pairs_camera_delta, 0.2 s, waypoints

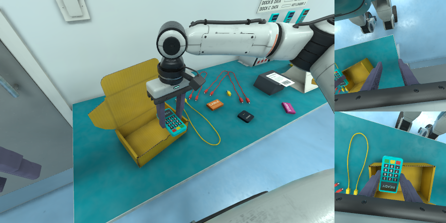R 12 28 479, 1 70 72, -84 39 -37, 57. L -269 116 240, 11 62 78, -93 34 -14, 50. Base. Head -20 46. Camera 485, 0 -69 -72

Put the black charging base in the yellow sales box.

R: position x=-55 y=+7 z=-3 rotation rx=+0.5 ry=-3.1 rz=-2.5 grip=-14 | L: position x=+0 y=+0 z=+0 rotation rx=+0.1 ry=+0.1 rz=-0.1 | base forward=+0 left=+0 turn_left=+0.0
